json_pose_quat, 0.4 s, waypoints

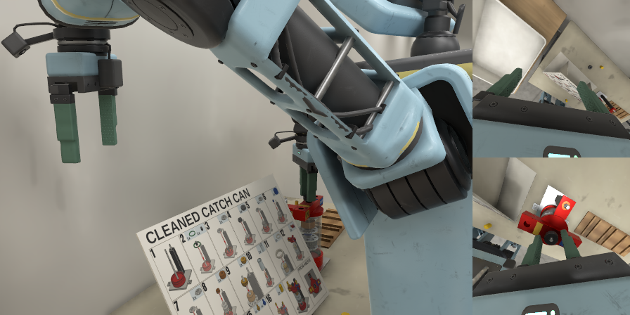R 295 -220 195, 0 0 -100, 65 -76 0, 38. L 402 356 411, 0 0 -100, 40 -92 0, 110. Base. Camera -50 755 515, 48 -85 -21, -87 -49 -2
{"right": {"position": [0.295, -0.220, 0.195], "rotation": [0.001, 0.939, 0.344, -0.001], "gripper": 0.038}, "left": {"position": [0.402, 0.356, 0.411], "rotation": [0.001, -0.979, -0.202, -0.001], "gripper": 0.110}, "base": [0.000, 0.000, 0.000]}

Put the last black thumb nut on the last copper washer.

{"right": {"position": [0.339, -0.170, 0.298], "rotation": [-0.010, 0.918, 0.395, 0.024]}}
